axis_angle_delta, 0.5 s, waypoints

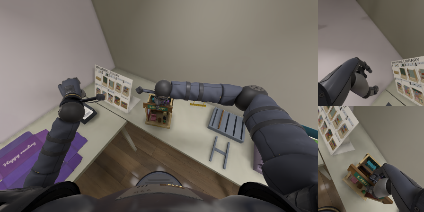R 511 9 219, -17 7 -98, 99 -2 -17, 4, tips 15 36 125, 21 56 126, 4 54 125, -13 51 122, -28 52 109. L 529 398 350, 62 35 -70, -61 -35 -71, 28, tips 14 -18 124, 15 -76 126, 6 -44 74, -10 -40 66, -21 -39 60. Base. Head 0 52. Camera 125 0 723, 61 0 -79, 0 -100 0

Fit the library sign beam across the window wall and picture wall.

right position: 0.0 0.0 -0.3; rotation: -0.89 0.46 -0.03 1.2; gripper: 0.0; thumb: 0.0 1.4 -0.5; index: 0.0 -1.1 -0.4; middle: 0.1 -0.2 -0.1; ring: 0.0 -0.1 -0.1; little: 0.0 0.0 0.0
left position: 0.0 0.0 0.0; gripper: 2.7; thumb: 0.0 0.0 0.0; index: 0.0 0.0 0.0; middle: 0.0 0.0 0.0; ring: 0.0 0.0 0.0; little: 0.0 0.0 0.0
base: 0.0 0.0 0.0
